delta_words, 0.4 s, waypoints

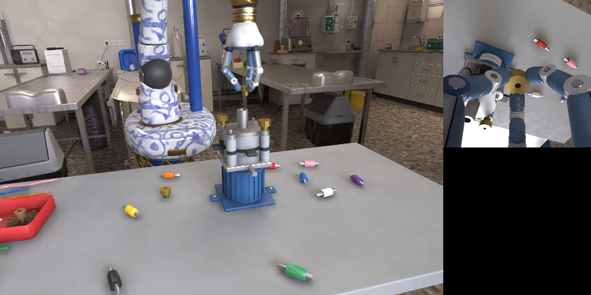R 56 114 729, 0 100 0, 100 0 8, 20, tips 0 -17 146, 16 9 146, -16 10 146. Base. Camera 1160, -1 36 93, 100 3 0

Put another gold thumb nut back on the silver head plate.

R right 16 down 2 near 83 ccw 16 close 15t500511494i485493493m515490492 B500500500
